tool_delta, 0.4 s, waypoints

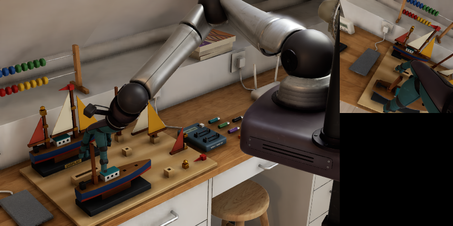R -213 736 1194, -18 96 -21, -61 6 79, 94, tips 15 -9 124, 24 100 126, 6 101 125, -10 40 66, -21 39 60. Base. Camera 891, 0 45 90, 100 1 0

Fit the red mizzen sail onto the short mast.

R435511478500503500461t500523501i500480499m500480500r500500500l500500500 B500500500
